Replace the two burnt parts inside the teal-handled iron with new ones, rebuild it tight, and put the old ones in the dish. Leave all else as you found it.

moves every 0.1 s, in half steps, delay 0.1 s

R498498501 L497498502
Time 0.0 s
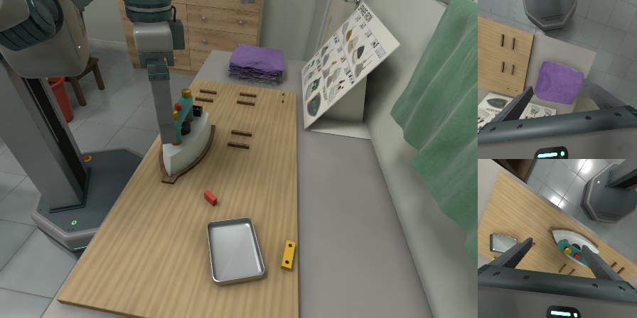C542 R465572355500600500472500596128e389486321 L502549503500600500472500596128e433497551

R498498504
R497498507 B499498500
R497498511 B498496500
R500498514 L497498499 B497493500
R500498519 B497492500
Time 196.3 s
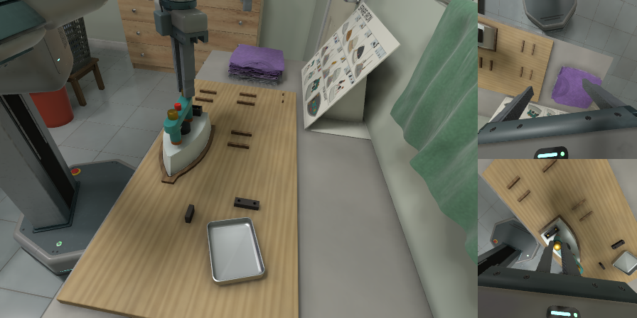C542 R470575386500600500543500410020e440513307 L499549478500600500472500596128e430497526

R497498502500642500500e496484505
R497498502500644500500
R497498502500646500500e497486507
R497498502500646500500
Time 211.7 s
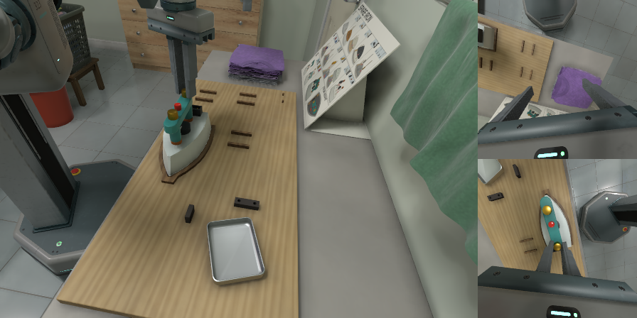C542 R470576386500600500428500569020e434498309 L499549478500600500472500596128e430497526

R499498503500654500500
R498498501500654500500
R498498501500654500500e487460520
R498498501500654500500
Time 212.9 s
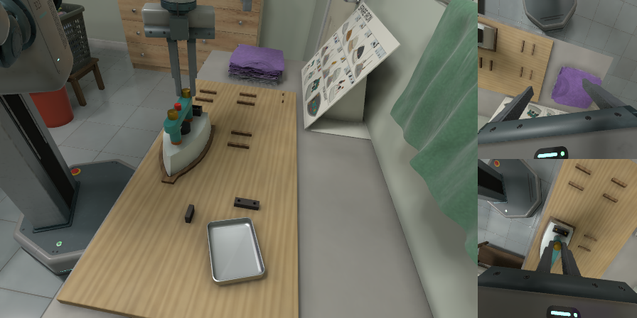C542 R470576386500600501600500502020e424477320 L499549478500600500472500596128e430497526

R498498501498510501500
hold
hold
hold
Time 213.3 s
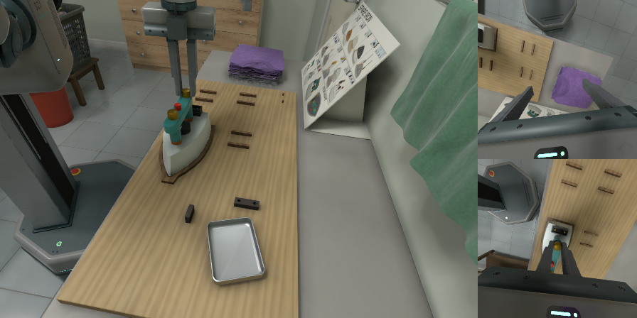C542 R470576386500600500600500497020e424476321 L499549478500600500472500596128e430497526

R497498499500500500510
hold
hold
hold
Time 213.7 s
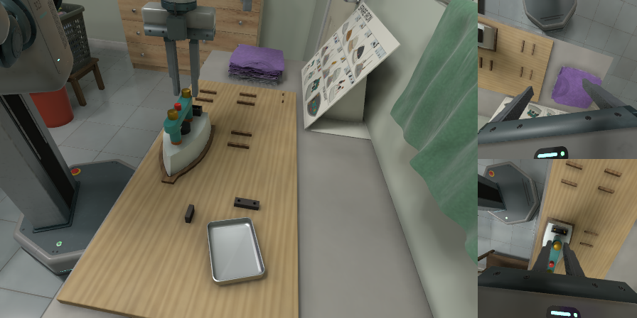C542 R470576386500600500600500497030e424477321 L499549478500600500472500596128e430497526

R497496502500482500500
R497496502500440500500
R497498502500396500500
R498498501500366500500e531556467
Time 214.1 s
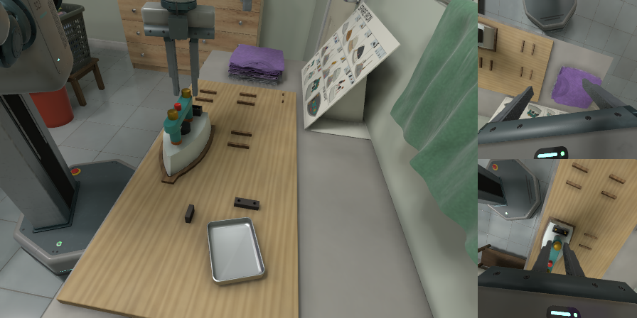C542 R470575386500600500598500521030e425479319 L499549478500600500472500596128e430497526

R498498501500354500500
R498498501500350500500
R498498501500350500500
R497498502500348500500e526552477
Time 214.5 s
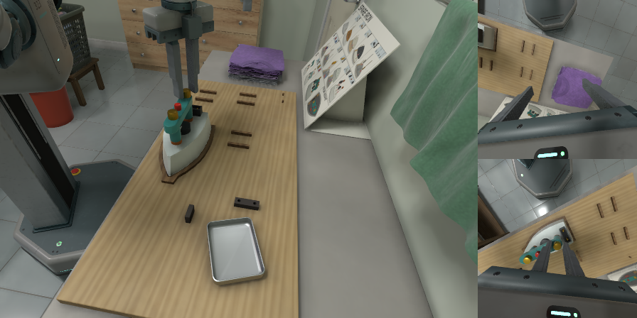C542 R470575386500600500544500590030e429488314 L499549478500600500472500596128e430497526

R497498502500348500500
R498498501500348500500
R498498501500348500500
R498496501500348500500e520540487
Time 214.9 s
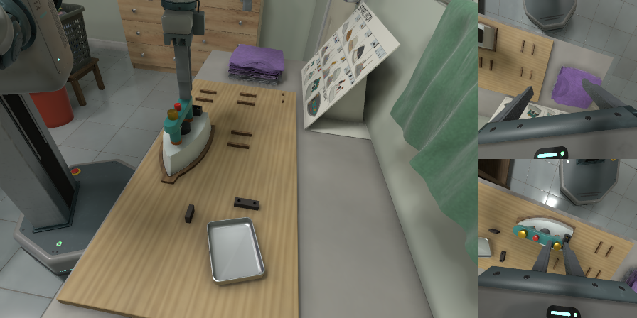C542 R470575386500600500474500596030e432495311 L499549478500600500472500596128e430497526

R498498501500348500500
R498498501500348500500
R498498501500348500500e516532492
R496498500500348500500
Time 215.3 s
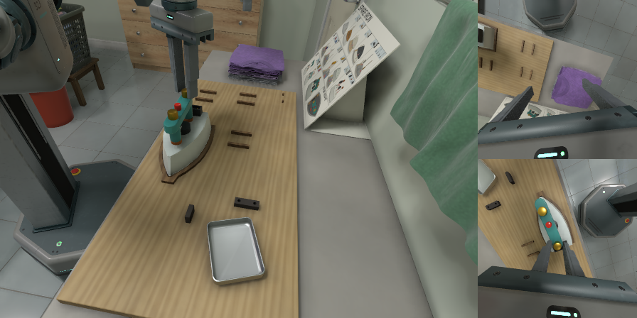C542 R470575386500600500411500546030e435500309 L499549478500600500472500596128e430497526

R497496502500348500500
R497498502500348500500e515530493
R498498501500348500500
R498498501502348499500
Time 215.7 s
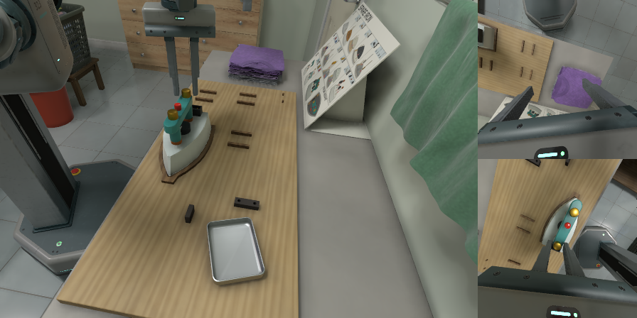C542 R470575386500600500406500466030e437505308 L499549478500600500472500596128e430497526

R497498499500348500500e513528494
R497496502500348500500
R497498502500348500500
R498498501500348500500e512524497
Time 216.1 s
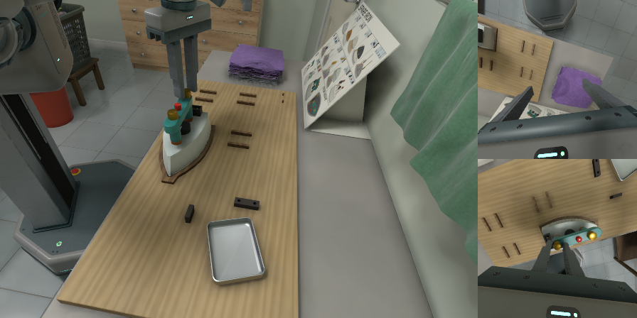C542 R470575386500600500461500408030e438508307 L499549478500600500472500596128e430497526

R498498501500348500500
R498498501500348500500
R497496502500366500470e511522498
R497498502500408500500
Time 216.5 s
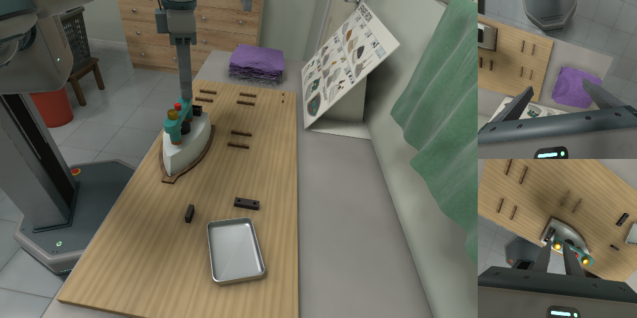C542 R470575386500600500540500408020e440511307 L499549478500600500472500596128e430497526

hold
hold
R497498502500512500500
R497498502500558500500
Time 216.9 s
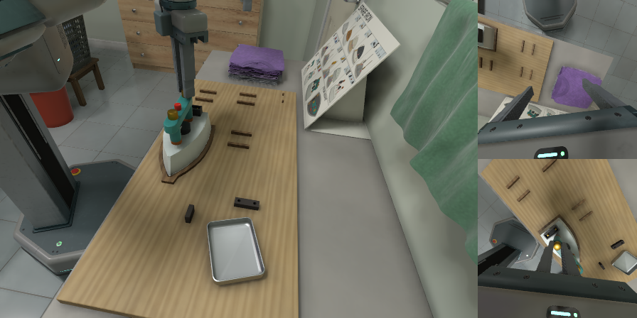C542 R470575386500600500555500417019e440513307 L499549478500600500472500596128e430497526

R497500502500602500500
R497500502502634499500e494486501
R497500502502646499500
R497502502500650500500
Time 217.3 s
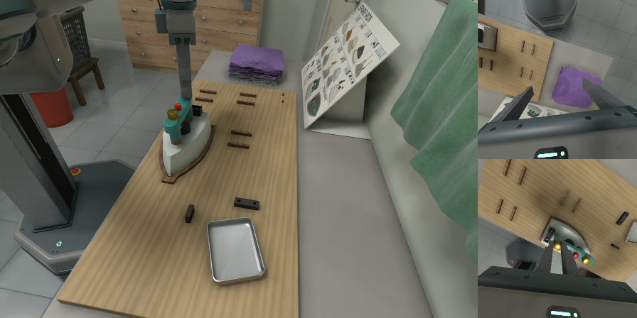C542 R470575386500600500490500400019e439510307 L499549478500600500472500596128e430497526

R497502502500652500500e496484505
R497504502500652500500
R497504502500652500500
R497504502500652500500e494480506
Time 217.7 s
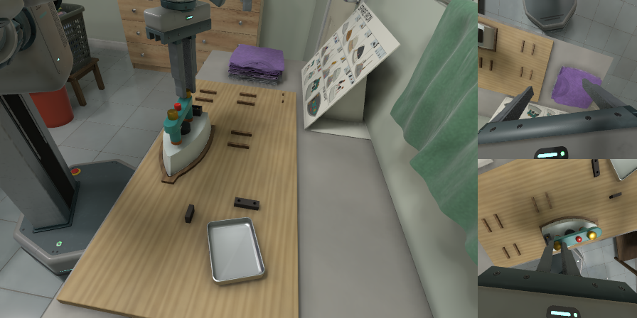C542 R470575386500600500427500432019e438507308 L499549478500600500472500596128e430497526

R497504502500652500500
R497504502500652500500
R497504502500652500500e493478507
R497504502500652500500
